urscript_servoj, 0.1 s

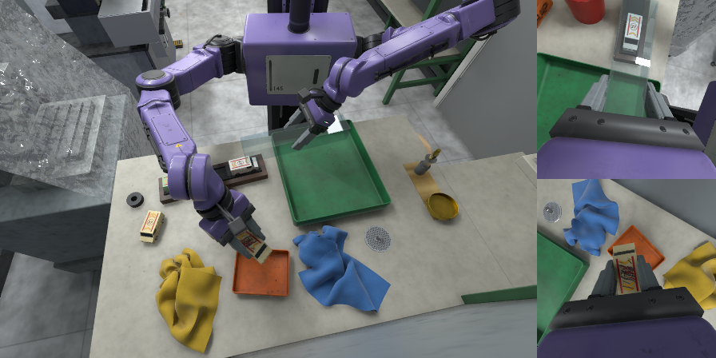R joints 106 29 88 62 87 85 -45, 677 -112 148, 30 43 -85, 81 -58 -1, 37. L joints 150 38 57 131 122 41 -12, 364 -13 131, 17 -57 -81, -96 -29 0, 62. Torso joints 587. Base. Camera 822 -58 683, -50 -4 -87, -3 100 -2
servoj([1.8482, 0.5078, 1.5337, 1.0906, 1.5132, 1.4842, -0.7912]) # right
rq_move(154) # right
servoj([2.6129, 0.6672, 0.9985, 2.2832, 2.1224, 0.7217, -0.2124]) # left
rq_move(87) # left
set_torso([0.587])
set_base([0.000, 0.000, 0.0000])

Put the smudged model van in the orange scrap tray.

servoj([1.7746, 0.4224, 1.5172, 1.0091, 1.4717, 1.3608, -0.6494]) # right
rq_move(255) # right
servoj([2.6133, 0.6679, 0.9995, 2.2836, 2.1231, 0.7221, -0.2126]) # left
rq_move(114) # left
set_base([0.000, 0.000, -0.0003])
